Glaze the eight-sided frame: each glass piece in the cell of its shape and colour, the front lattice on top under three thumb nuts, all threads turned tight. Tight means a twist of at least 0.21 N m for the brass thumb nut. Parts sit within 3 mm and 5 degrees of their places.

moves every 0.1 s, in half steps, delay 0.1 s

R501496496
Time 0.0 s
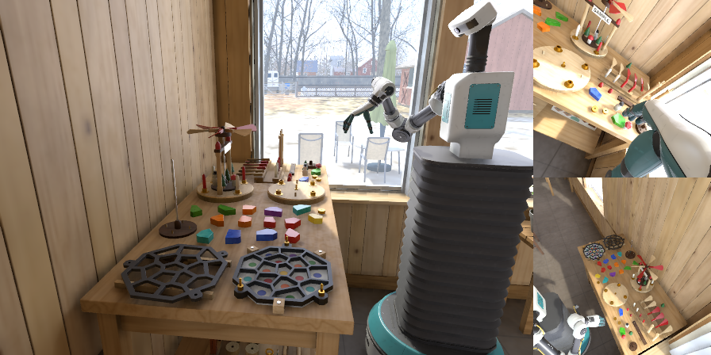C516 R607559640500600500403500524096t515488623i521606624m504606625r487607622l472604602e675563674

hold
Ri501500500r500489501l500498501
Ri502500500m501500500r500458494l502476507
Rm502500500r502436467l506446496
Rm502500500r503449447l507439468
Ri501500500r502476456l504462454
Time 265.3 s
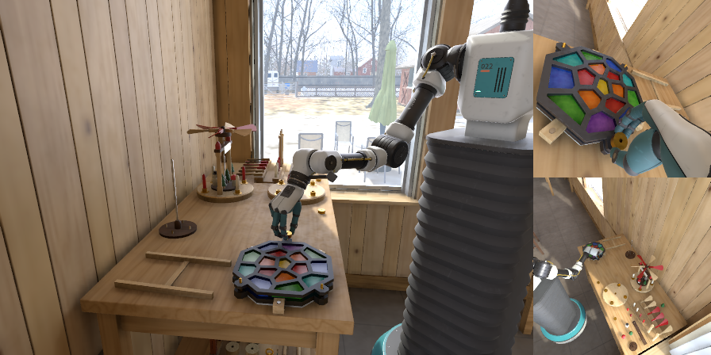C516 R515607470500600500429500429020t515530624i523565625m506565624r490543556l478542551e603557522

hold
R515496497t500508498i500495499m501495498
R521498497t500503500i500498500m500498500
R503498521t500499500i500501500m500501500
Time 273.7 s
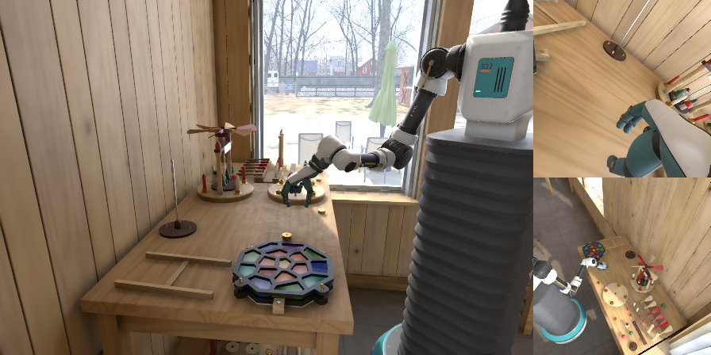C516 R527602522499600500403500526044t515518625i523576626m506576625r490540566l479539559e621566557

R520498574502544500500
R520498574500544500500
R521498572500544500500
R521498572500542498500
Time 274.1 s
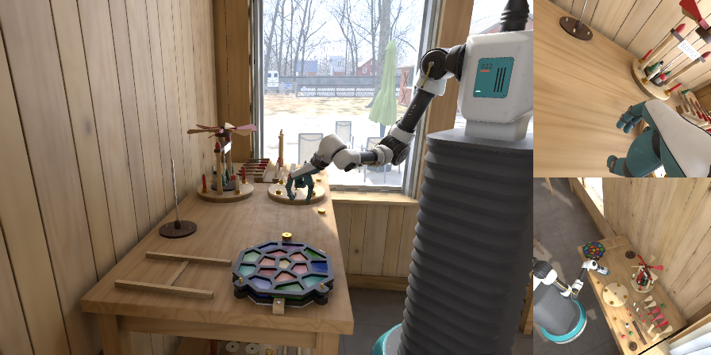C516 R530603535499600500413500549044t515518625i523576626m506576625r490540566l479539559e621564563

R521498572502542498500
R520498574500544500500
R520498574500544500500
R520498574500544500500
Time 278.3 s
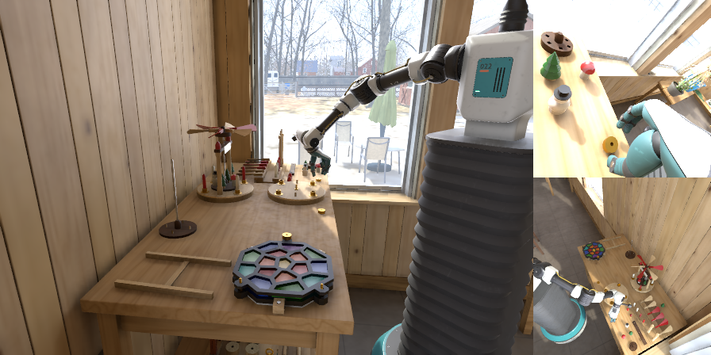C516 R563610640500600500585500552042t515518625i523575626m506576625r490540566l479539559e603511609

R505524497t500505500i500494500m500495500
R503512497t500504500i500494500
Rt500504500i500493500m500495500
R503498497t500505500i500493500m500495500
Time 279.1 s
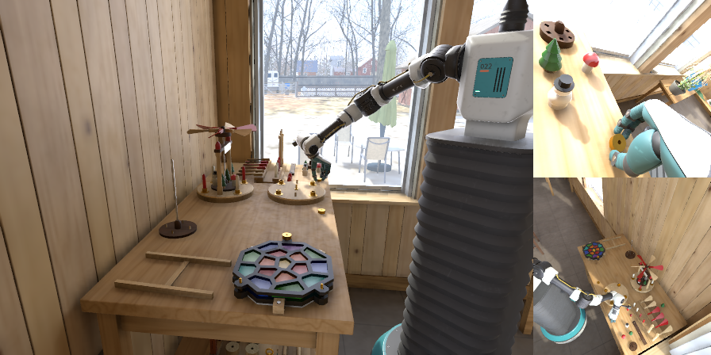C516 R564617640500600500585500552024t515525624i524564625m506563625r490540566l479539559e607522606

Rt500510499i499494499m500499499r500500498l500500499
Rt500509499i499495499m500500499r500500497l500500497
R501486496t501509498m500497499l501500497
R500472498r500500497
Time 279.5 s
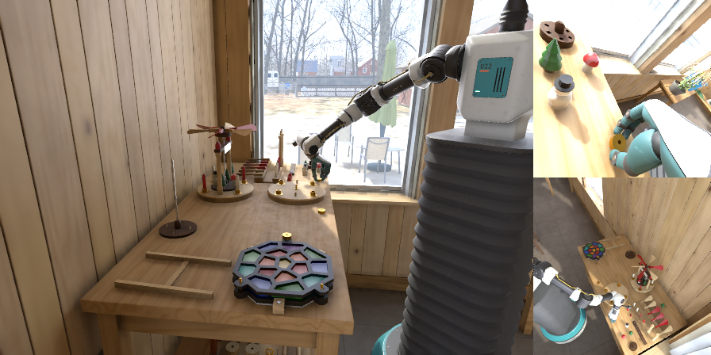C516 R564617640500600500585500552021t515527625i524563626m506564625r490540564l479539558e607522606

R491452496500494500500r500500497l501501497
R473434494500486500500i499494498
R452432485500474500500r500500497l500500498
R436442483500466500500t501509498r500500497l500500498
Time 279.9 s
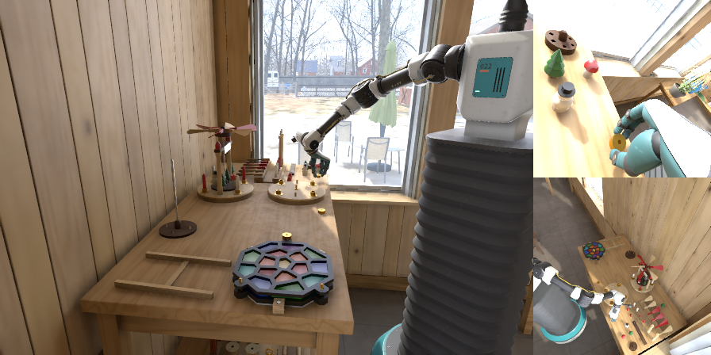C516 R562610640500600500583500555021t515527624i524563626m506564625r491540561l479540555e603512609

R429458480500460500500
R427472479500458500500r499501498l500501498
R434480475500458500500t501510497i499494498m500496498
R442484468500458500500t501512497i499493498l500501499
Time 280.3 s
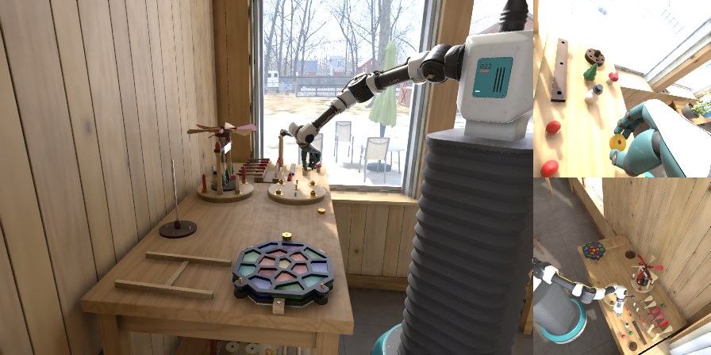C516 R548602637500600500568500574021t515527624i524562625m506564625r491540558l479540552e600510607

R451486462502458500500r500501499l500501499
R461488454502456500500
R468490450500456500500r500501499l500501499
R476490445500458502500
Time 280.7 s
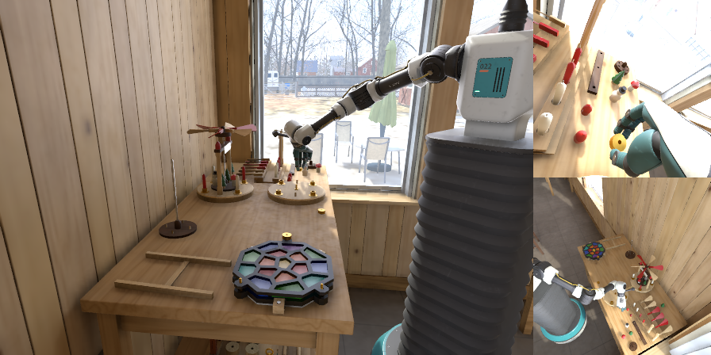C516 R538601631500600500545500589021t515527624i524562625m506563625r490541557l478541551e601516605

R481492440500458502500
R486492435500458500500r500502499
R489494432500458500500
R493494431500458500500
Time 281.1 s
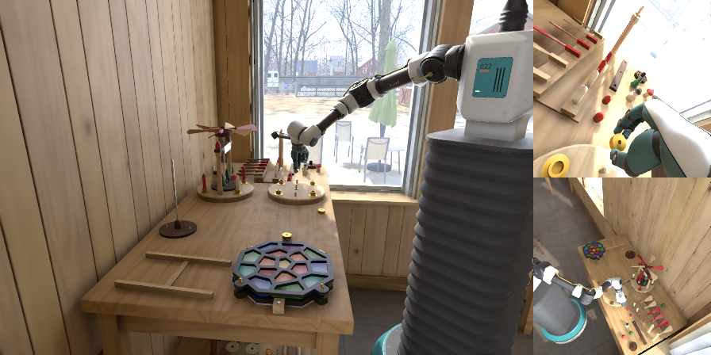C516 R533600620500600500518500598021t515527624i524562625m506563625r490542556l478542551e601513606

R496494429500456500500
R496494429500458500500
R496496429498458500500
R496496429498458500500
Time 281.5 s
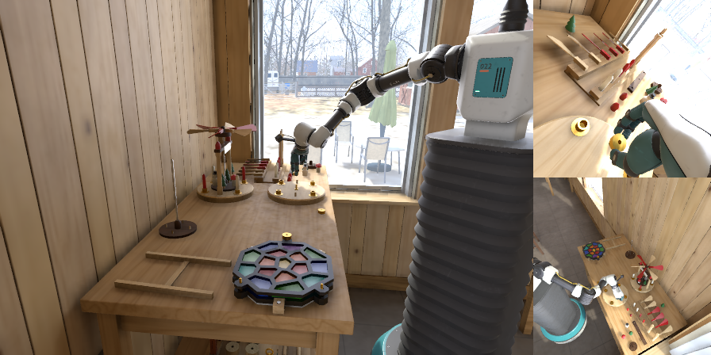C516 R532599607500600501490499600021t515527624i524562625m506563625r490543556l478542551e601512607

R496496429500456500500
R496496429500458502500
R496496429500458502500
R494496429500458500500
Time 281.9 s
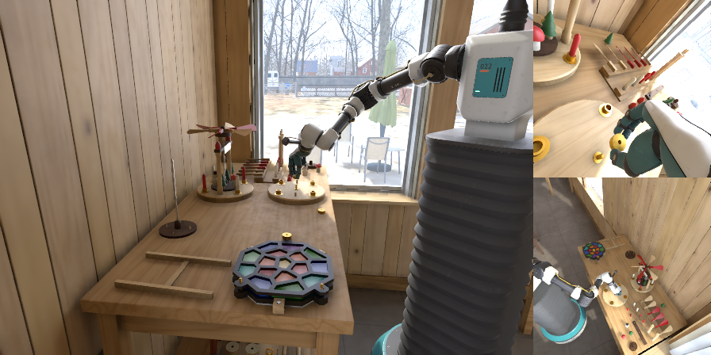C516 R531599594500600500463500593021t515527624i524562625m506563625r490543556l478542551e605517607

R494496427500458500500
R494496427500458500500
R494496429500456500500
R494498429500456500500
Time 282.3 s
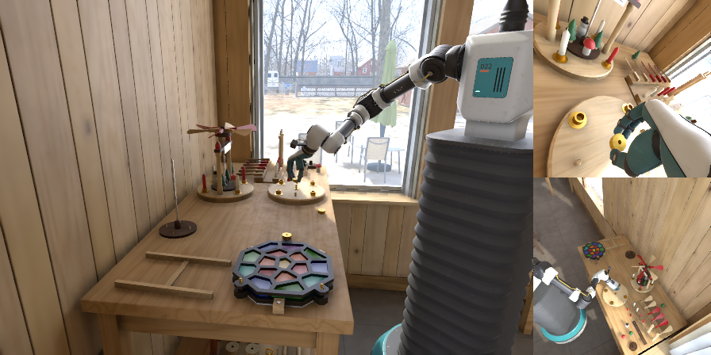C516 R529599581500600500439500579021t515527624i524562625m506563625r490543556l478542551e609527605

R494498429500458500500
R494498429498458500500
R496496429498458500500t502511498
R494496427500456502500
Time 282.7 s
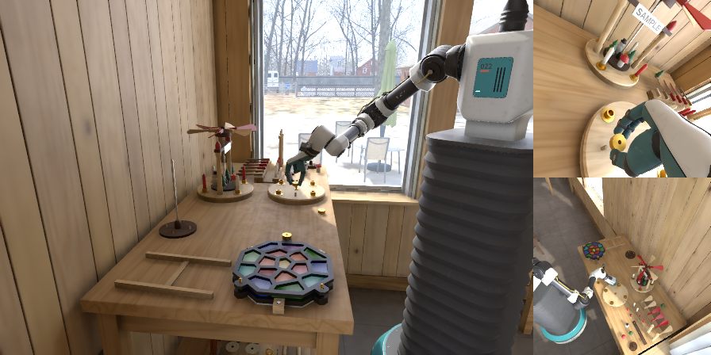C516 R528599566501600500418500557021t515527624i524562625m506563625r490543556l478542551e614538599

R494496427500458502500
R495498431500460500500
R496496438500464500500
R497498450500470500500
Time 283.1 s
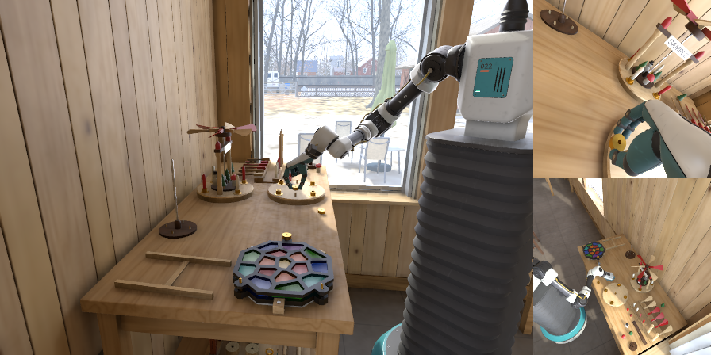C516 R527599553500600500405500532021t515527625i524562625m506563625r490543556l478542551e616546593

R497498467500480500500
R498498483
hold
hold
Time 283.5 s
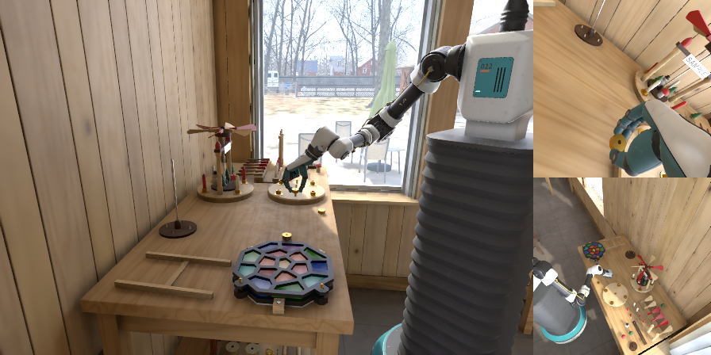C516 R526599548500600501402500521021t515527625i524562625m506563625r490543556l478542551e616548590

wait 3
R500500498
R500500498500498500500
hold
hold
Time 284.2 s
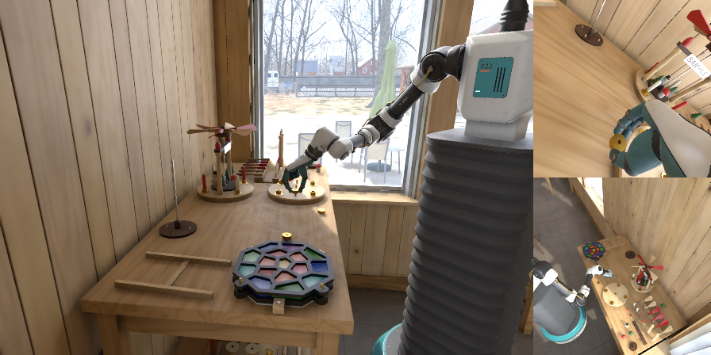C516 R526599548500600500402500521021t515527625i524562625m506563625r490543556l478542551e616548590

hold
B503503500
B509509500
Ri499492498m500497500 B516516500
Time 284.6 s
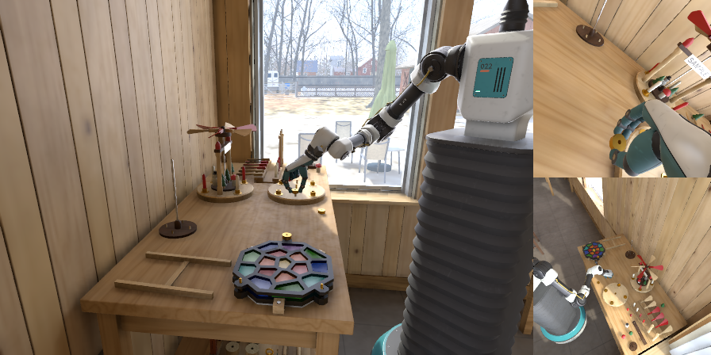C516 R526599547500600500402500520021t515527625i524562625m506563625r490543556l478542551e616548588

B523523500
R498496489 B528529500
B534535499
B539540499
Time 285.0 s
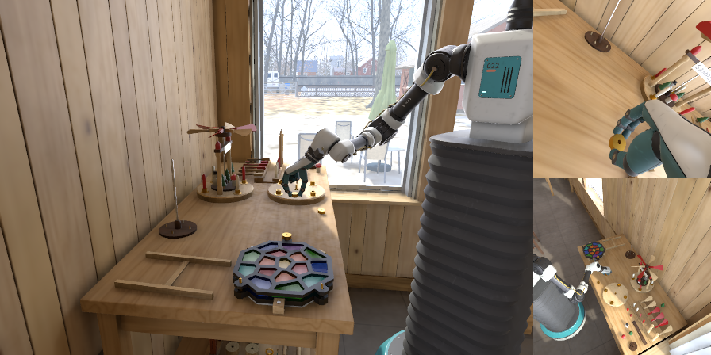C516 R525599535500600500402500520021t515528625i524562626m506564626r490543556l478542551e615548577

B543544500
B546546500
B549549500
B550551499
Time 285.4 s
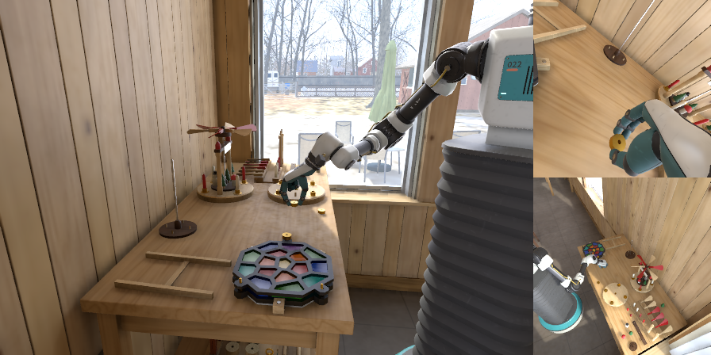C516 R522599508500600500402500520021t515528625i524562626m506564626r490543556l478542551e611548546

B551553499
B551551499
B550550500
B548549500
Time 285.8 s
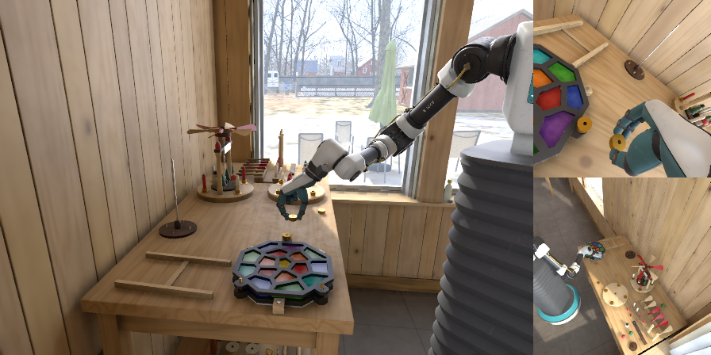C516 R518599477500600500402500521021t515528625i524562626m506564626r490543556l478542551e608547517

B545546500
B541541500
B536537500
B531532499
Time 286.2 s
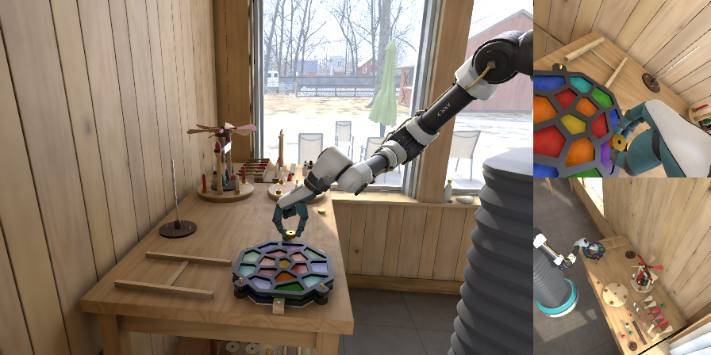C516 R515599454500600501402500521021t515528625i524562626m507564626r490543556l478542551e606547497

B526526499
B520520500
B513514500
B507507500
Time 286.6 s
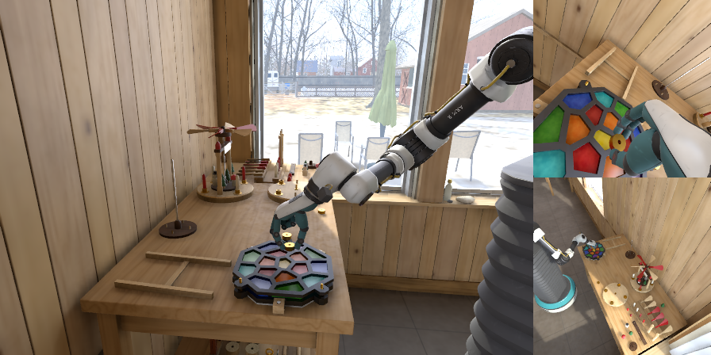C516 R513600437500600500402500521021t515528625i524562626m507564626r490543556l478542551e604547480

hold
hold
hold
hold
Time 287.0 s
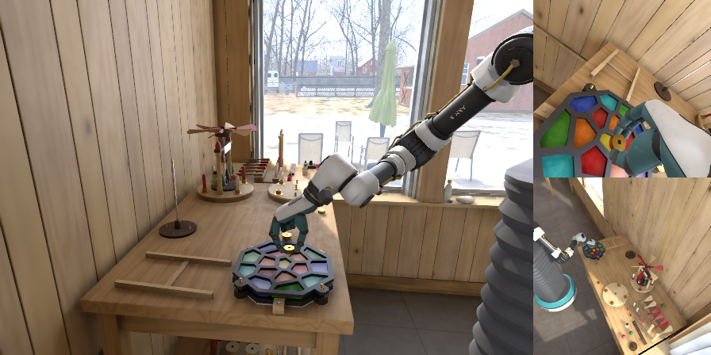C516 R513600437500600500402500521021t515528625i524562626m507564626r490543556l478542551e603547479

hold
hold
Rt502511497i498492497m499496498
hold
